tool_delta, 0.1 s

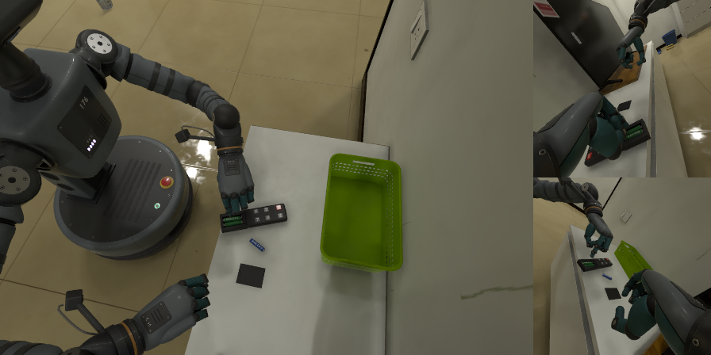R -154 623 64, 27 94 21, 73 -34 59, 10, tips 18 29 106, 18 65 108, 6 43 74, -10 40 66, -21 39 60. L -100 661 258, -1 91 -41, -20 40 89, 0, tips 22 -44 80, 17 -48 125, 6 -44 74, -10 -40 66, -22 -39 60. Camera 714, -2 88 47, 100 2 0

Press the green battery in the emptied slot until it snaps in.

R500500500500500500501t500500500i500500500m500500500r500500500l500500500 L510505479t500500500i500500500m500500500r500500500l500500500
